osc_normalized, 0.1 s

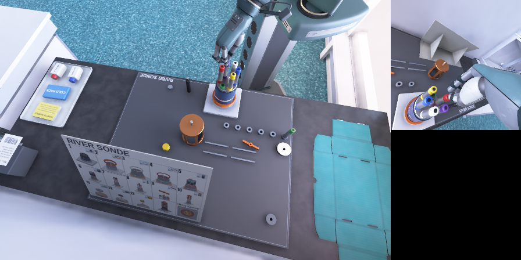R 235 -419 267, 0 0 -100, 36 -93 0, 0, tips 14 40 123, 25 53 126, 6 56 125. Base. Camera 621 -610 732, -35 7 -93, 25 97 -2

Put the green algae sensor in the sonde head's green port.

[0.083, 0.073, 0.000, -0.001, 0.000, 0.064, 0.32, 0.000, 0.000, 0.000, -0.001, 0.011, 0.001, 0.000, 0.000, 0.000, 0.000, 0.000, 0.000]
